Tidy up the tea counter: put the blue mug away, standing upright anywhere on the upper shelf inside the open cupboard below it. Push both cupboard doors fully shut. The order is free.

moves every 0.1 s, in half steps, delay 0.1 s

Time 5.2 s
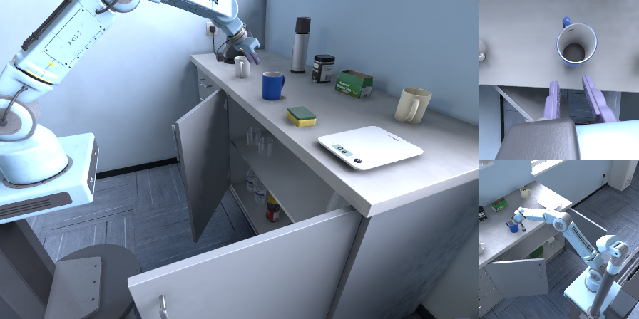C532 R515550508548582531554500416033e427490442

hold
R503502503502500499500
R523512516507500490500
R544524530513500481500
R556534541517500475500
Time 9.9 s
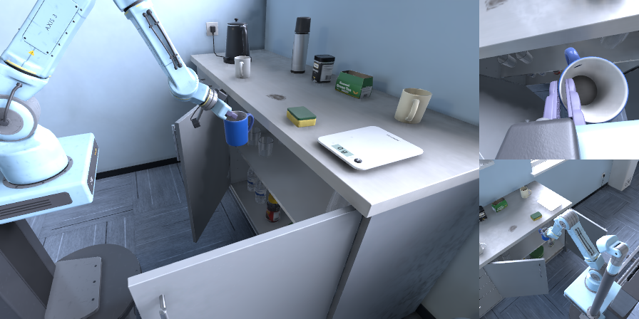C532 R498589458571563532541500409010e425486439

R507608490500506500500
R507608490500506500500
R507604490500506500500e551590530
R507600490500508500500
R506584493498508501500
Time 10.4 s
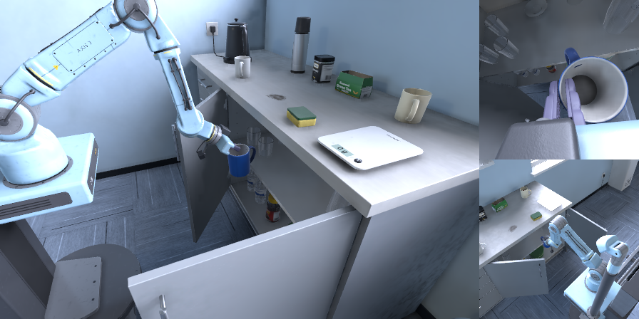C532 R500619455572563529536500407009e440511447

R502560495497508499500
R501528497
R499508498500502500500
hold
hold
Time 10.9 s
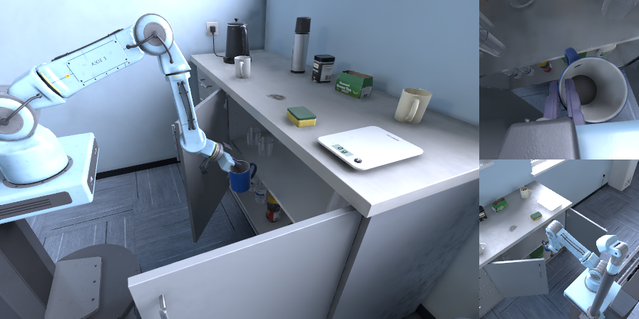C532 R500630454574563525532500405009e443519449

R500500500
R500508500e498510501
R500524500e498524501
R498540501e499540503
R500548500e502548504
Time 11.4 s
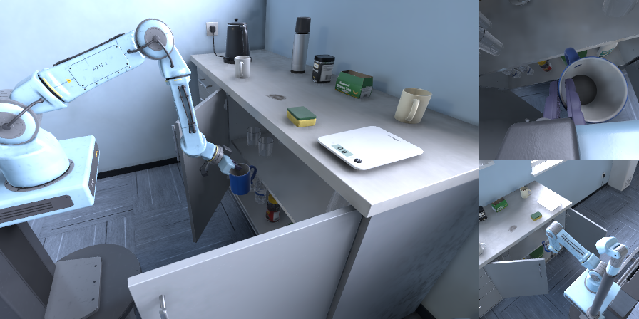C532 R500636454574563525532500405009e443524449

R500546500e501546502
R500544500e501544502
R498538501e498538501
R500528500e494530501
R499512498e494516501
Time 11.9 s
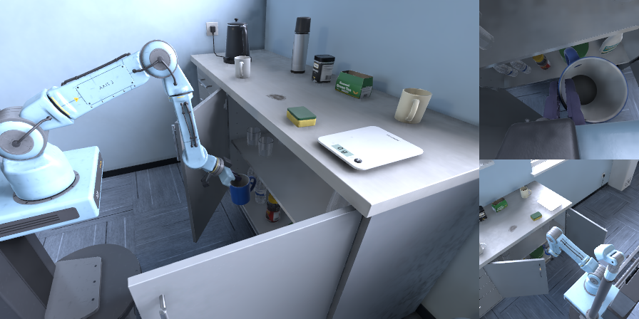C532 R500648454574563525532500405009e443536449

hold
R500498500
hold
hold
R527502516498500501500
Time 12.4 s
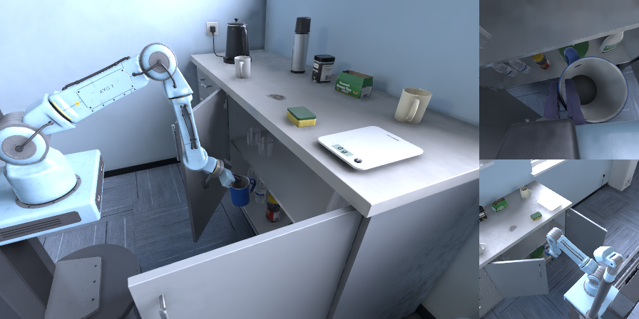C532 R501648455573563525532500405009e443536449

R555506534
R573508546496498502500
R582508551495498504500
R588508554
R589508556497500503500
